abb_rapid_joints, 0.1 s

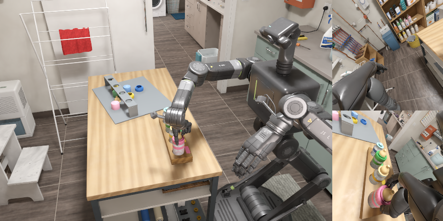R joints 100 -6 -107 56 -74 116 2, 473 -17 118, 1 0 -100, -53 -85 0, 49, tips 12 12 124, 24 77 125, 6 77 125, -10 40 61, -21 40 55. L joints 96 88 -53 126 84 -99 48, 348 397 317, 0 0 -100, -97 -25 0, 96, tips 15 12 123, 21 -106 124, 4 -106 125, -13 -107 122, -28 -104 102. Torso joints 275. Base. Camera 738 960 950, -17 -81 -55, -98 22 -2
T_ROB_R: MoveAbsJ [99.7,-5.8,-107.2,56.4,-73.5,115.7,1.8], vmax, fine, tool0;
T_ROB_R: g_MoveTo 49.2;
T_ROB_R: Set_thumb [11.6,12.3,124.1];
T_ROB_R: Set_index [24.3,76.5,124.8];
T_ROB_R: Set_middle [6.0,76.5,124.7];
T_ROB_R: Set_ring [-9.6,40.4,60.9];
T_ROB_R: Set_little [-20.6,40.0,54.8];
T_ROB_L: MoveAbsJ [96.1,88.1,-53.1,125.7,84.4,-98.7,47.9], vmax, fine, tool0;
T_ROB_L: g_MoveTo 96.0;
T_ROB_L: Set_thumb [15.1,12.0,123.1];
T_ROB_L: Set_index [21.1,-105.7,124.2];
T_ROB_L: Set_middle [4.0,-106.2,125.3];
T_ROB_L: Set_ring [-12.5,-106.9,121.5];
T_ROB_L: Set_little [-28.1,-104.4,102.2];
Set_torso [275.4];
Set_base [0.0,0.0,0.0];

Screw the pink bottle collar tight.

T_ROB_R: MoveAbsJ [95.0,-4.9,-105.0,45.9,-63.1,114.3,24.9], vmax, fine, tool0;
T_ROB_R: g_MoveTo 33.3;
T_ROB_R: Set_thumb [20.3,63.3,105.5];
T_ROB_R: Set_index [21.1,49.7,117.2];
T_ROB_R: Set_middle [5.2,50.9,115.3];
T_ROB_R: Set_ring [-9.6,40.4,58.6];
T_ROB_R: Set_little [-20.8,40.1,53.6];
T_ROB_L: MoveAbsJ [96.1,87.8,-53.1,125.6,84.3,-98.9,48.0], vmax, fine, tool0;
Set_base [0.0,0.1,0.0];
